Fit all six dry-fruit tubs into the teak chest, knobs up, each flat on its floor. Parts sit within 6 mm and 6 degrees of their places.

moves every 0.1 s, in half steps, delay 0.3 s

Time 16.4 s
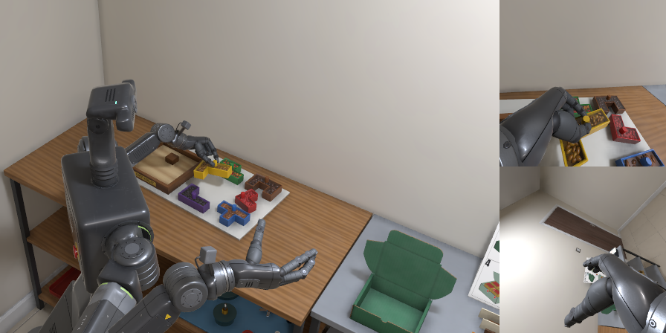C537 R534708467551484585586520452096t515488623i521606624m504606625r487607622l472604602e433760413 L492835697565566464452499412003t515467624i516442625m507456565r490459557l478459552e394823640

L429502526498458503500
L429500526498458503500
L429498526499458502500
L427500524499458502500
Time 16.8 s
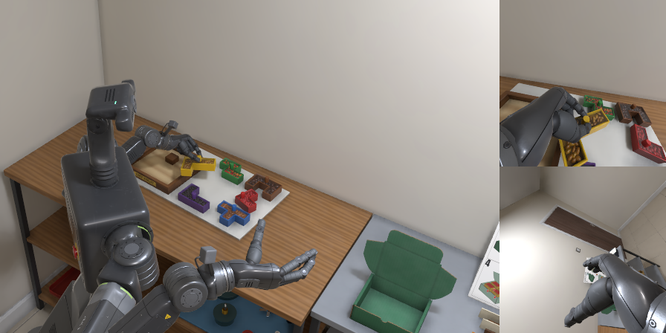C537 R534708467551484585586520452096t515488623i521606624m504606625r487607622l472604602e433760413 L477835702573567483480497402003t515467624i516442625m507455563r490458556l478458551e388827630

L429500526499458504500
L430500524499458504500
L431498527499458504500
L431500527498458503500
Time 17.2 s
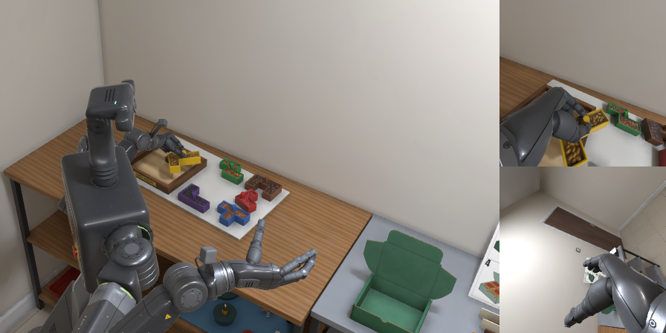C537 R534708467551484585586520452096t515488623i521606624m504606625r487607622l472604602e433760413 L460835709573568507513496401003t515467624i516442625m507455563r490458556l478458551e388831619

L431500527498458503500
L432500525498458503500t503487496r500499499
L432500525499458504500
L433498526499460504500
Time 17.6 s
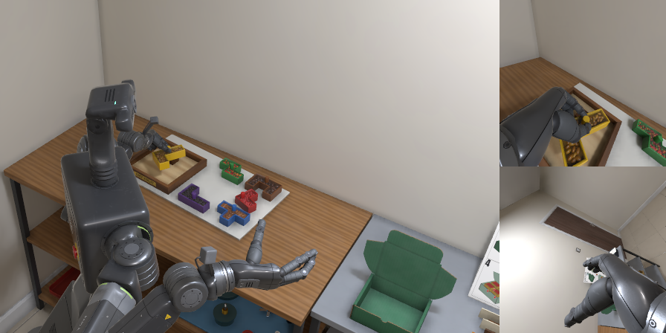C537 R534708467551484585586520452096t515488623i521606624m504606625r487607622l472604602e433760413 L447835714568569524537496407003t515467624i516442625m507455563r490458556l478458551e391833615

L437500525499462504500
L450502522499468504500e518502506
L468514515499478504500
L483522509499488502500
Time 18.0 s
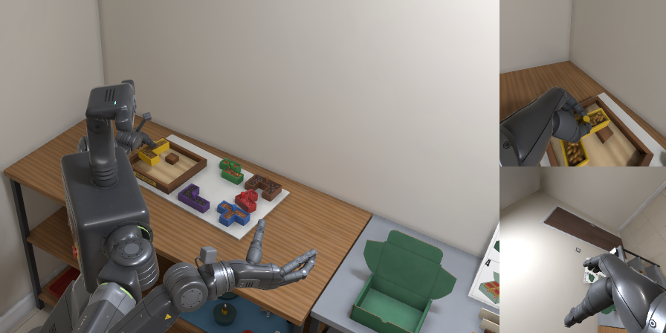C537 R534708467551484585586520452096t515488623i521606624m504606625r487607622l472604602e433760413 L432835720557571542562496422003t515467624i516442625m507455563r490457556l478458551e396835613

L495530503
L500528500
L503518500
hold
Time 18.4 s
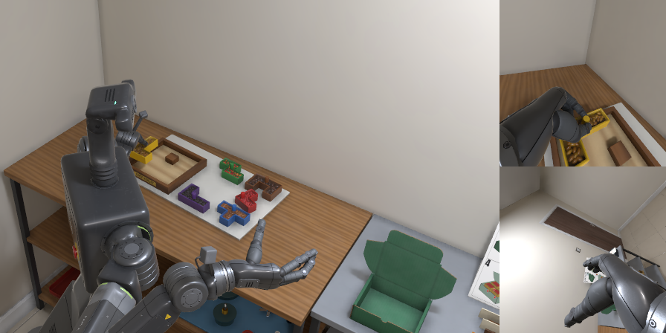C537 R534708467551484585586520452096t515488623i521606624m504606625r487607622l472604602e433760413 L424837723548572550574497433003t515467624i516442625m507455563r490457556l478458551e399836613

hold
hold
L503502502499504504500
L503506505499508507500
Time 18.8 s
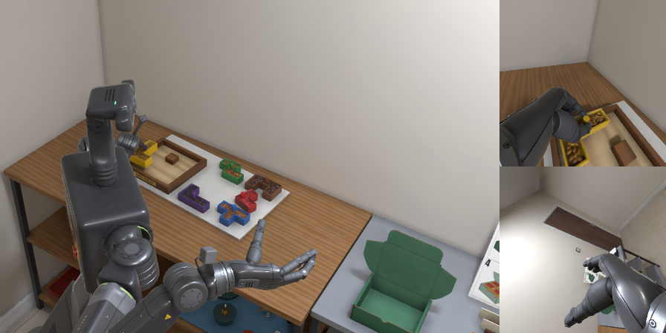C537 R534708467551484585586520452096t515488623i521606624m504606625r487607622l472604602e433760413 L424841723548572550575497433003t515467624i516442625m507455563r490457556l478458551e400836612

L503510505499506507500
L503512502
L502516501
L498518499
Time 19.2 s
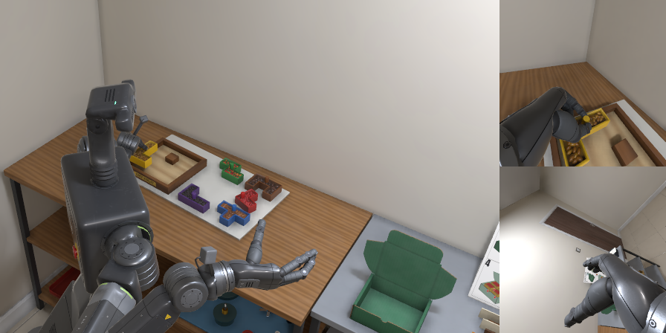C537 R534708467551484585586520452096t515488623i521606624m504606625r487607622l472604602e433760413 L424842723547573549573498432003t516467624i516442625m507455563r490457556l478458551e399836612

L494520498
L492522497
L494520498
L496516499
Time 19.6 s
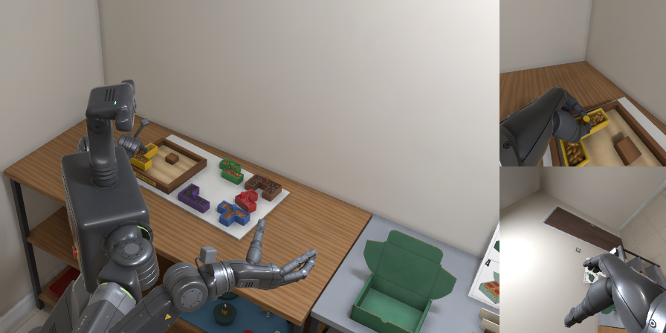C537 R534708467551484585586520452096t515488623i521606624m504606625r487607622l472604602e433760413 L424846723547574548572499431003t516467624i516442625m507455563r490457556l478458551e399836611

L497508500
L500506500
hold
hold
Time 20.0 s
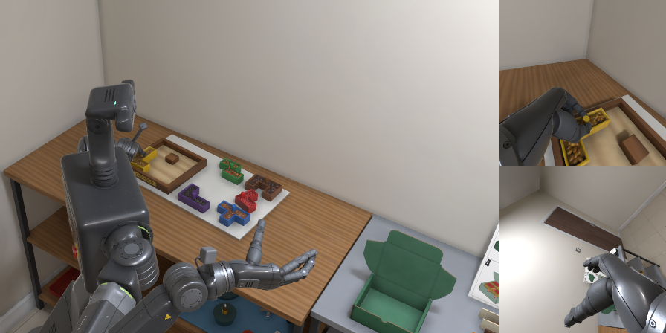C537 R534708467551484585586520452096t515488623i521606624m504606625r487607622l472604602e433760413 L423850723547574548572499431003t516467624i516442625m507455563r490457556l478458551e398837609

hold
Lt501494498i501506498
L500498503t499500500i500501500
Lt500501500i500499500
Lt500501500i500498500
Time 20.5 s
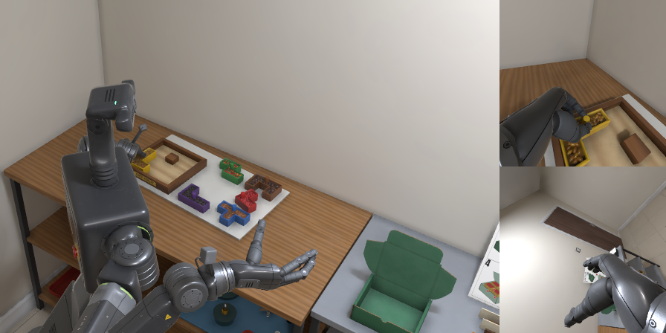C537 R534708467551484585586520452096t515488623i521606624m504606625r487607622l472604602e433760413 L423850723547574548572499431003t516467624i516442625m507455563r490457556l478458551e398837609

L502498501t501501500i500497500
L502494501t500502500i499497500
L502478501t500508500i499491500m500501504r500501504l500501503e489496507
L504462501r500501503
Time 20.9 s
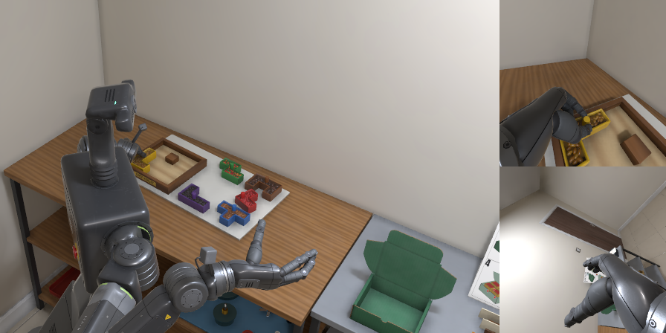C537 R534708467551484585586520452096t515488623i521606624m504606625r487607622l472604602e433760413 L422850723547574548572499431007t515470625i516440625m507455563r490457556l478458551e398837609

L514446501500504500500t500504500m500501508r500502507l501502506
L531442499498510499500i500497500r500501504l501501503
L560456499500518497500l500500503
L585480496500524497500m499500502r500500502l500500502
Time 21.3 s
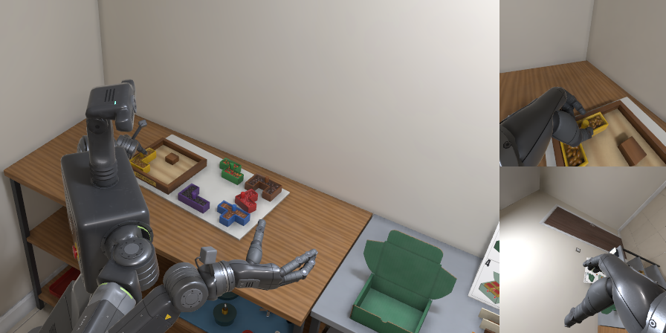C537 R534708467551484585586520452096t515488623i521606624m504606625r487607622l472604602e433760413 L423843723547574548572499431018t515477625i515431625m507457567r490459560l478460554e397836611

L603494495501528496500m499500502r500500502e511498519
L611498495501530496500m500500502r500500502
L612500494501532496500m500500502r500500502l501500501
L612500494501534496500
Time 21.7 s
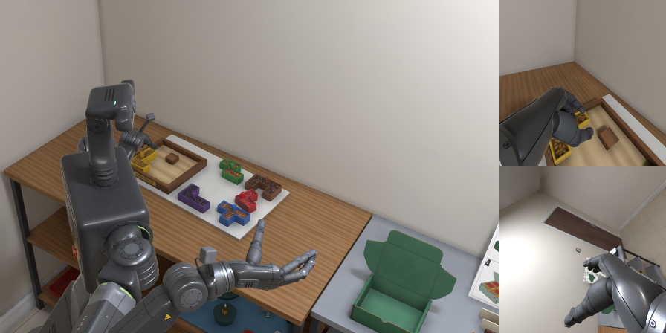C537 R534708467551484585586520452096t515488623i521606624m504606625r487607622l472604602e433760413 L438837721555573541561498421018t515477625i515430625m506457572r490459564l478460558e399835616

L612500494501534496500
L613500495501532496500l500501501e521492532
L613500495502532494500
L613500495504532495500
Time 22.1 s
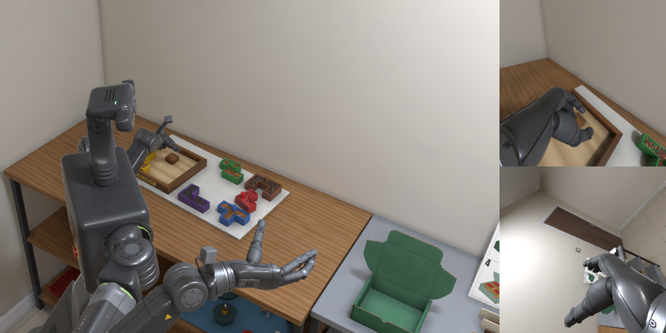C537 R534708467551484585586520452096t515488623i521606624m504606625r487607622l472604602e433760413 L458837720564571529544497410018t515477625i515430625m506457574r490459565l479460559e402835619

L612502494504532495500
L612504494502532497500
L609518494501530496500
L601530495501528496500
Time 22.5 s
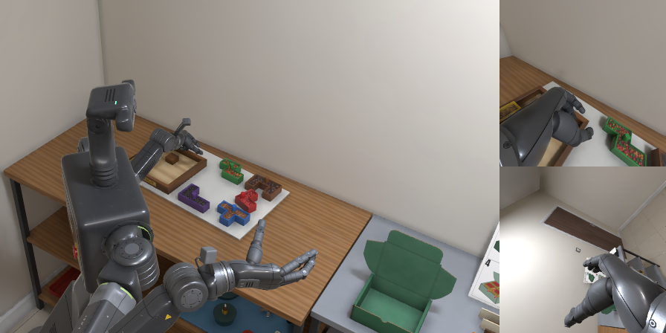C537 R534708467551484585586520452096t515488623i521606624m504606625r487607622l472604602e433760413 L484838718571569514521498402018t515477625i515429625m506457574r490459566l478461560e410832628

L578536498502522497500
L551528500502514497500
L524518499501506498500
hold
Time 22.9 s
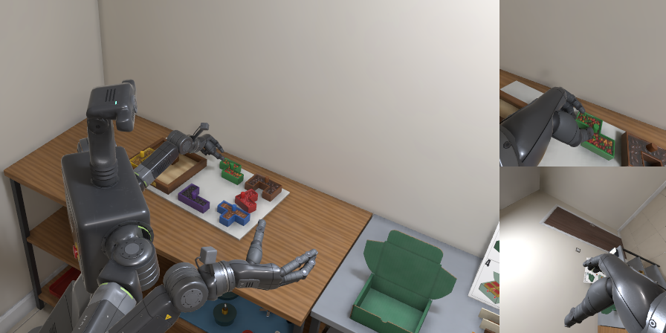C537 R534708467551484585586520452096t515488623i521606624m504606625r487607622l472604602e433760413 L502842716574567501503499400018t515477625i515429625m506457574r490459566l478461560e416830633

hold
hold
hold
hold
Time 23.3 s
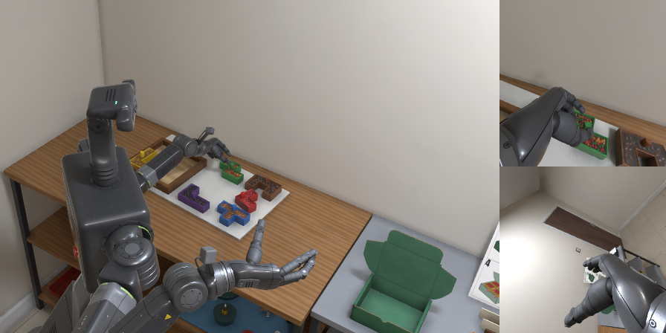C537 R534708467551484585586520452096t515488623i521606624m504606625r487607622l472604602e433760413 L506844716575566499499500400018t515477625i515429625m506457574r490459566l478461560e418829634

L513522503500502500500t500496500i500503500
L522542502t500494500i500505500
L520548500t500494500i500505500
L512532501t500494500i500505500
L504516501t499495500i500505500
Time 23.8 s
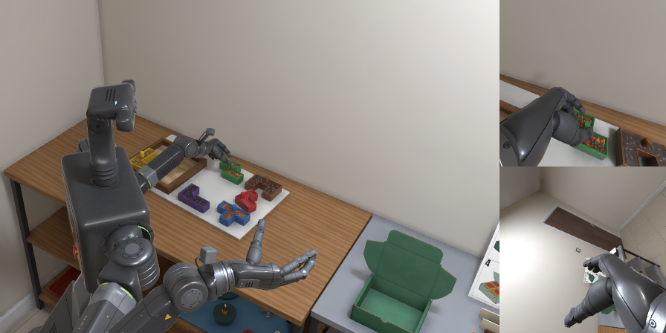C537 R534708467551484585586520452096t515488623i521606624m504606625r487607622l472604602e433760413 L507847716575566498498500400016t516475625i515431625m506457574r490459566l478461560e419829634

Lt499495500i500505500
Lt499495500i500506500
Lt500499500i501506500
Lt500496499i500503499
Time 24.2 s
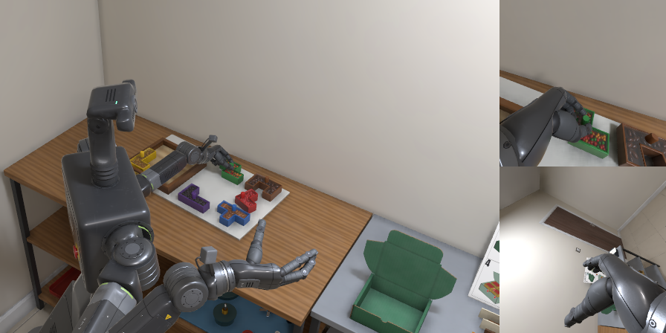C537 R534708467551484585586520452096t515488623i521606624m504606625r487607622l472604602e433760413 L509853716575566498498500400006t515468625i515437626m506457574r490459566l478461560e421829634

Lt501491497i501507497m500500499r500500499l501500499
Lt501486495i501510496m500500497r500500497l501500497
Li502511496
Li502512496m500500497r500500497l501500497
L502490501m500500497r500500497l501499497
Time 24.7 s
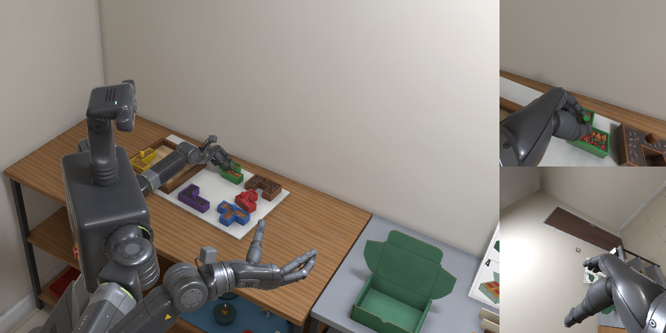C537 R534708467551484585586520452096t515488623i521606624m504606625r487607622l472604602e433760413 L509853716575566498498500400003t515466625i515440626m506457574r490459565l479461559e421830633

L502474501m500500497
L500450503m500500497r500500497l500500498
L498428503m500500497r500499497l500500498e493492515
L482418501e481492518
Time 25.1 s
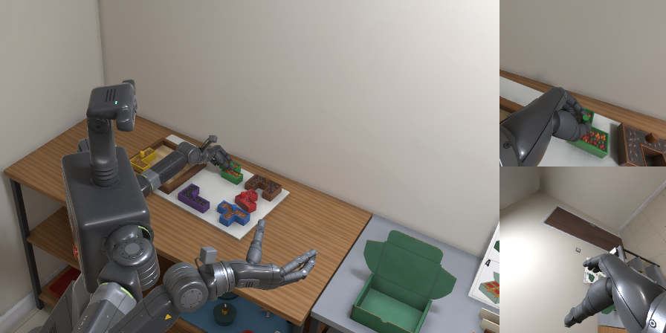C537 R534708467551484585586520452096t515488623i521606624m504606625r487607622l472604602e433760413 L509853716575566498498500400002t515465624i516440625m506457570r490460562l479461556e421830633

L458424495m500500497r500499498l500499498e464494513
L429444493e443500501
L409470492500500500500e423504491
L396492490t502488497m500499498r500499499l500499499e412506482
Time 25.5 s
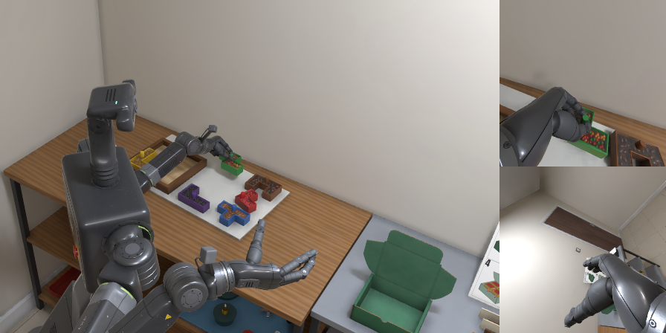C537 R534708467551484585586520452096t515488623i521606624m504606625r487607622l472604602e433760413 L508840716575566499498500400002t515465624i516440625m506456567r490459558l479460553e419828636

L392498489498498499500e409502474
L392498489
L393500490
L393502490499500502500
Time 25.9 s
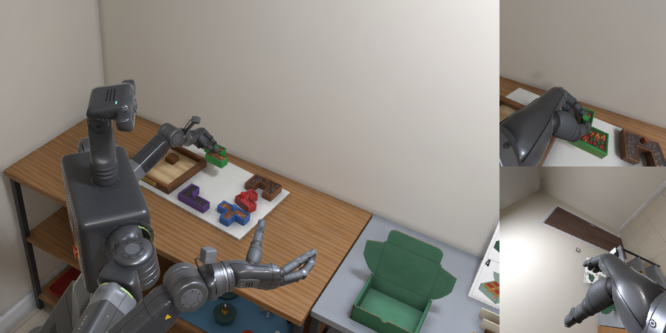C537 R534708467551484585586520452096t515488623i521606624m504606625r487607622l472604602e433760413 L491833714575566499499500400002t515465624i516440625m506456564r490458557l479459552e406829634

L393500490
L392500489
L390500487
L399500489500498500500
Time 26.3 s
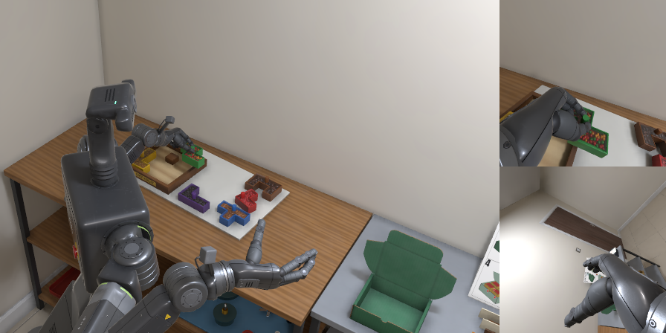C537 R534708467551484585586520452096t515488623i521606624m504606625r487607622l472604602e433760413 L469833711575566499500499400002t515465625i516440625m506455563r490458556l478459551e388828628

L411500491
L437510493
L461524497
L483534499
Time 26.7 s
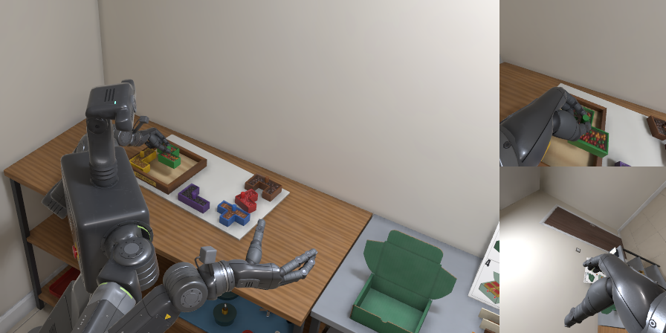C537 R534708467551484585586520452096t515488623i521606624m504606625r487607622l472604602e433760413 L445833709575566500501499400002t515465625i516440625m506455563r490458556l478459551e371824618

L496532499
L500522500
L502510501
hold
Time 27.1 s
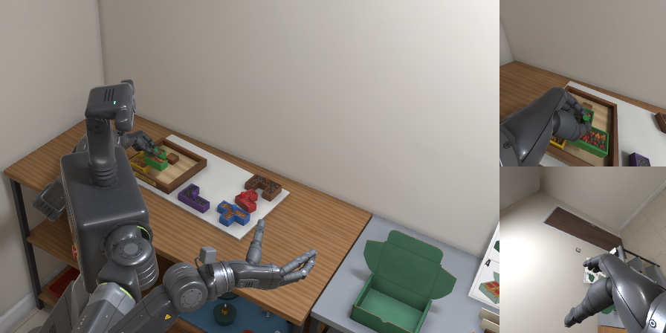C537 R534708467551484585586520452096t515488623i521606624m504606625r487607622l472604602e433760413 L438837708575566500501499400002t515465625i516440625m506455563r490458556l478459551e369823615

hold
hold
L504502501497502500500
L506506502497504500500
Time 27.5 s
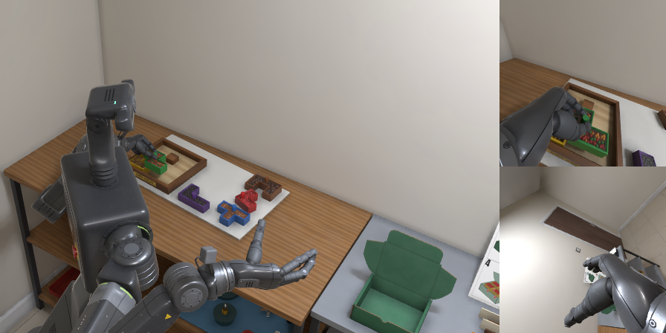C537 R534708467551484585586520452096t515488623i521606624m504606625r487607622l472604602e433760413 L437840708575566500501499400002t515465625i516440625m506455563r490458556l478459551e369824614

L503510502
L502514501500502500500
L500522500
L500532500
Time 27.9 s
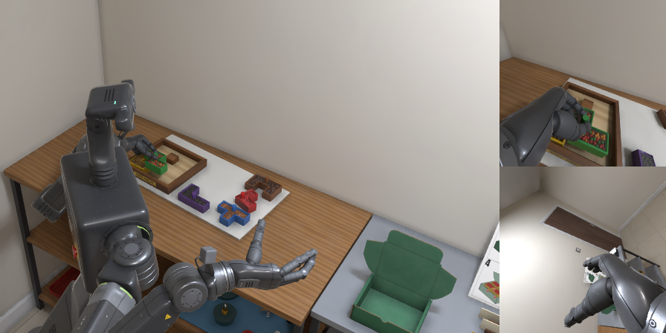C537 R534708467551484585586520452096t515488623i521606624m504606625r487607622l472604602e433760413 L438840708575566498499498400002t515465625i516440625m506455563r490458556l478459551e369823614

L496534499
L494526498
L494518498
L496514499
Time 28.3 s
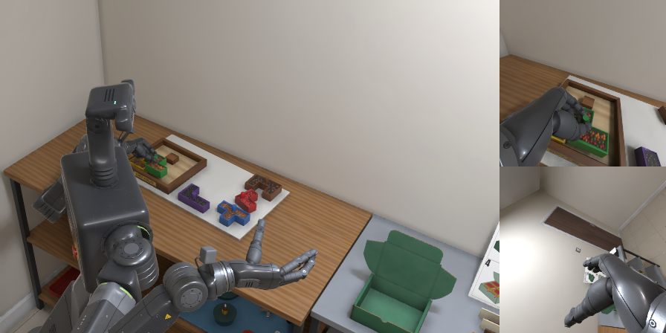C537 R534708467551484585586520452096t515488623i521606624m504606625r487607622l472604602e433760413 L437845708575566498498498400002t515465625i516440625m506455563r490458556l478459551e370824614

L498510499
L500506500
hold
hold
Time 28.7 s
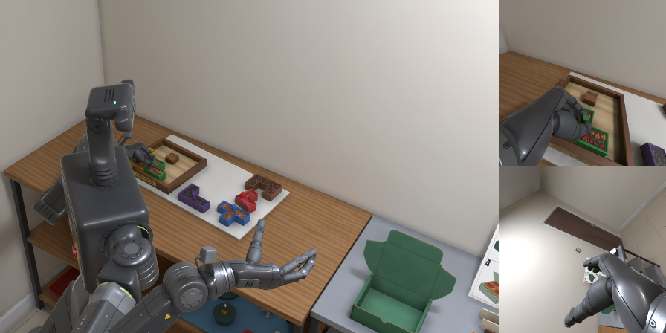C537 R534708467551484585586520452096t515488623i521606624m504606625r487607622l472604602e433760413 L436850708575566498498498400002t515465625i516440625m506455563r490458556l478459551e370824612

hold
Lt501494498i501506498
L502498501t500501500i500501500
Li500499500
L502496501t500501500i500499500
Lt500502500i500498500
L502494501t500503500i499497500
L503484500t500509500i499492500m500500503r500501502l500500502
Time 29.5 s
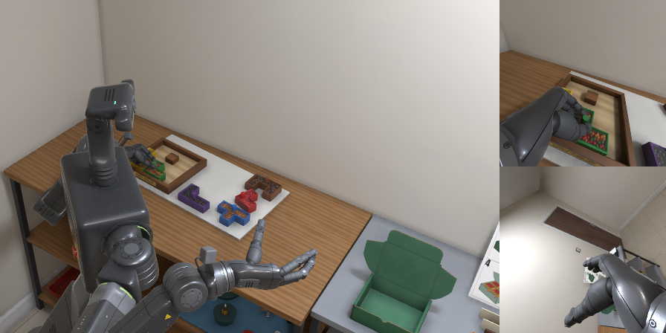C537 R534708467551484585586520452096t515488623i521606624m504606625r487607622l472604602e433760413 L436850707575566498498498400005t515467625i515438626m506455563r490458556l478459551e370824612

L502468501m500500505r500502506l500501503
L500452500i500496500m500503506l500502506
L497446500m500501506
L494460501m500499504r500500502l500500503
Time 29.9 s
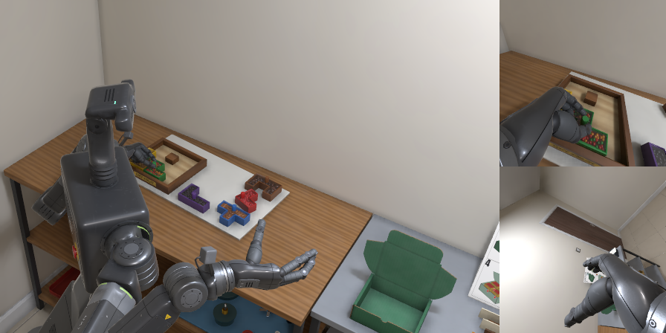C537 R534708467551484585586520452096t515488623i521606624m504606625r487607622l472604602e433760413 L436849707575566498498498400010t515471625i515434626m506455564r490458557l478459551e370824612

L492480501m500499504r500500502l501500502
L490494503r500500502
L493498502r500500502
Lm500500501r500500502l500500501
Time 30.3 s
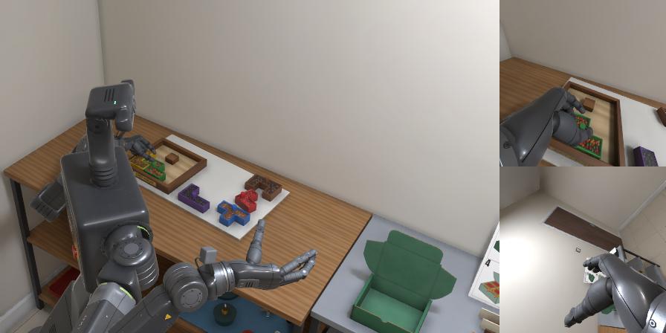C537 R534708467551484585586520452096t515488623i521606624m504606625r487607622l472604602e433760413 L435840707575566498499498400018t515476625i515430626m507457571r490460563l478461557e367822614

hold
Ll500500501
hold
hold
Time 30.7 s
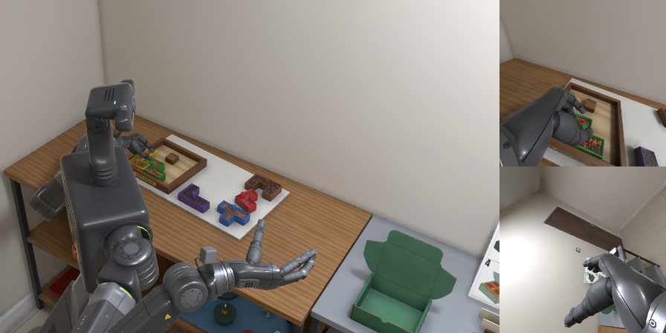C537 R534708467551484585586520452096t515488623i521606624m504606625r487607622l472604602e433760413 L434839708575566498498498400018t515476625i515430626m507457574r490460566l479461559e367822614

B500500495
B500500482
B500500463
B500500447
B500500439
B500500441
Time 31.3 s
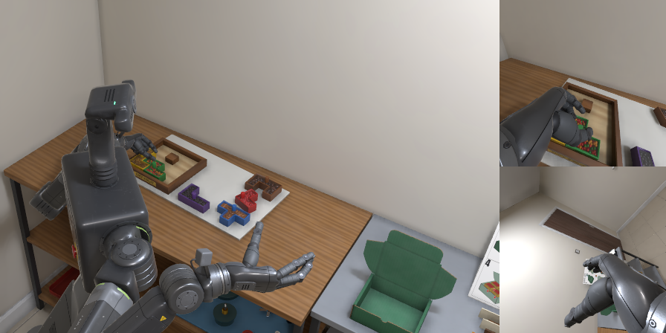C537 R532708464554484583584520450096t515488623i521606624m504606625r487607622l472604602e431760413 L439839707575566495495498400018t515476625i515430626m507457574r490460566l479461560e368822615

B500500450
B500500465
hold
hold
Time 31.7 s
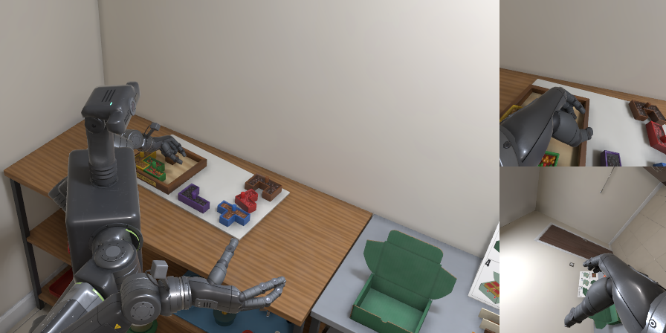C537 R516708447568484572574520435096t515488623i521606624m504606625r487607622l472604602e406760415 L468839704573566482477498403018t515476625i515430626m507457574r490460566l479461560e383822626

hold
hold
hold
L504498501
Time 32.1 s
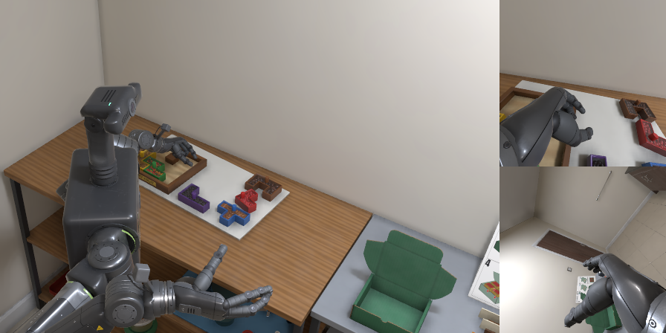C537 R513708445570484570572520433096t515488623i521606624m504606625r487607622l472604602e402760416 L473839702572566480475498403018t515476625i515430626m507457574r490460566l479461560e385822627

L519494502500504500500
L540492501500510500500
L573494501500520500500
L603496502500526500500
L620498503502530501500
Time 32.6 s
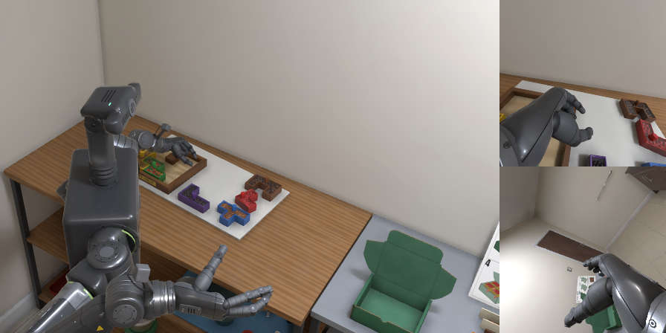C537 R513708445569484570572520433096t515488623i521606624m504606625r487607622l472604602e402760416 L474839702572566479474498403018t515476625i515430626m507457574r490460566l479461560e386822628

L626498502503532500500
L627498501503532500500
L627498501500532500500
L627498501500532500500
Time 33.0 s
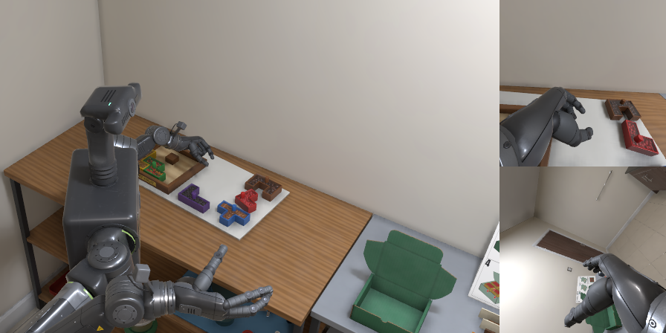C537 R513708445569484570572520433096t515488623i521606624m504606625r487607622l472604602e402760416 L494838702567566466456499410018t515476625i515430626m507457574r490460566l479461560e400820644

L627500501503532500500
L624514501503532500500
L617526500502530501500
L592532499502522501500
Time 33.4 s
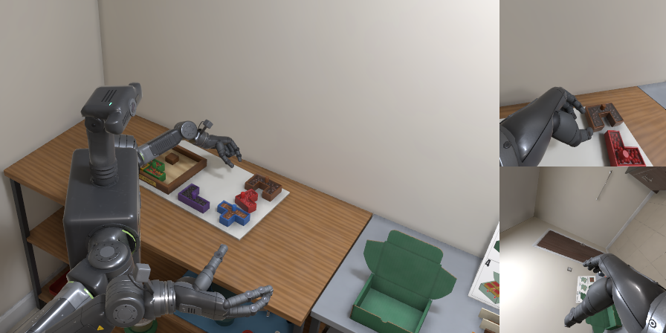C537 R513708445569484570572520433096t515488623i521606624m504606625r487607622l472604602e402760416 L516838702559566454439499421018t515476625i515430626m507457574r490460566l479461560e415816654

L562528498503514500500
L531520496
hold
L503502500500500500500
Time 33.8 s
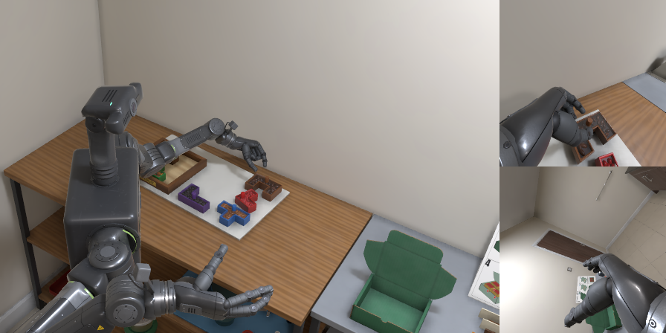C537 R514708445569484570572520433096t515488623i521606624m504606625r487607622l472604602e402760416 L539843702548567443424499435018t515476625i515430626m507457574r490460566l479461560e444809659

hold
L503500500
hold
L505512494t500493500i500506500
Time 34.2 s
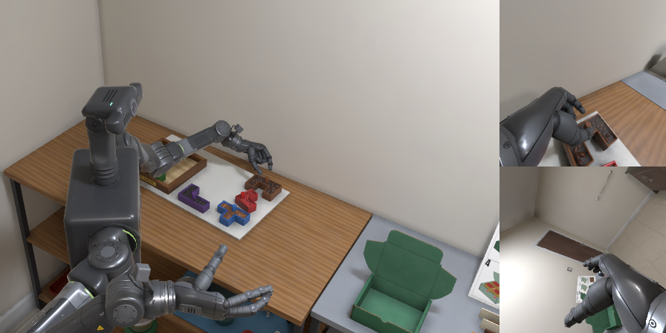C537 R513708445569484570572520433096t515488623i521606624m504606625r487607622l472604602e402760416 L541845701547567442422500437018t515476625i515430626m507457574r490460566l479461560e446809659

L511532486
L514544483t500494500i500506500
L511538489t501494500i501507500
L505522497t501495500i501506500
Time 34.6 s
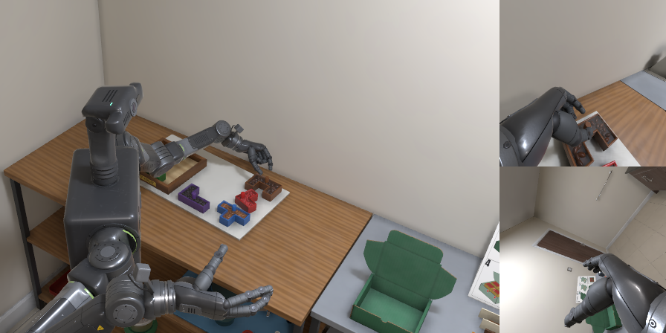C537 R513708445569484570572520433096t515488623i521606624m504606625r487607622l472604602e402760416 L542845701547567442422500437016t515475625i515431626m507457574r490460566l479461560e446809659

L502510497t500494500i501507500
L501502498t500498499i500503499
Lt500494498i501507498r500500499l500500499
Lt501490496i502512495m500500497r500500497l500500497
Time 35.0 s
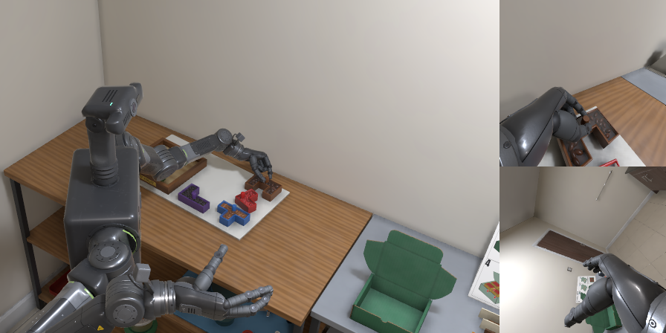C537 R513708445569484570572520433096t515488623i521606624m504606625r487607622l472604602e402760416 L543852699547567442422500437004t515467625i516439626m507457574r490460566l479461560e449810657

Lt501488496i502513495l501500497
Lm500500497r500500497
Lm500500497r500500497l501499498
Lm500500497l500500498
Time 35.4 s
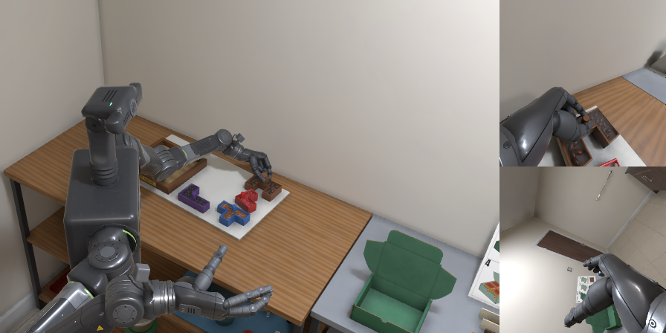C537 R513708445569484570572520433096t515488623i521606624m504606625r487607622l472604602e402760416 L543853699547567442422500437002t516466624i516441626m507456572r490460564l478461558e449810656

L502498501i502512496m500500497r500500497l500500498
L502482501m500500497r500500497l500500498
L502460501
L502432501500498500500m500500497r499499498l500499498
L497416500500494500500
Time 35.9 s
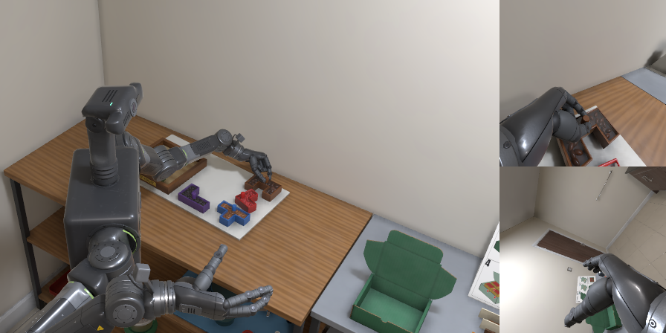C537 R513708445569484570572520433096t515488623i521606624m504606625r487607622l472604602e402760416 L543853699547567442422500437002t515466624i516441625m507456568r491460560l479460554e449810656

L486418502500486500500
L473434502500476500500m500499498r500499498l500499499
L463462504500468500500
L456484504500462500500
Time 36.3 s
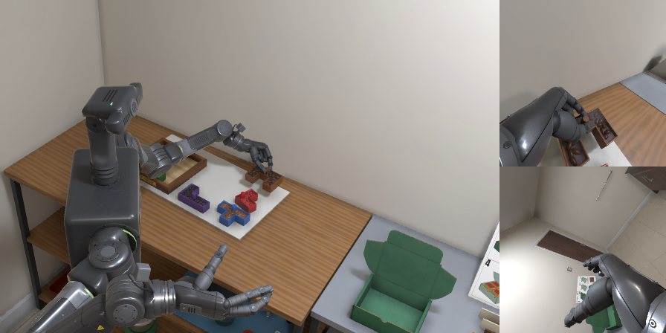C537 R513708445569484570572520433096t515488623i521606624m504606625r487607622l472604602e402760416 L543839699548567444424500435002t514466624i516441625m507456565r490459558l479459552e444810659

L456496504500460500500r500498499
L456498504500458497500
L458498505500458497500
L456500504498458499500
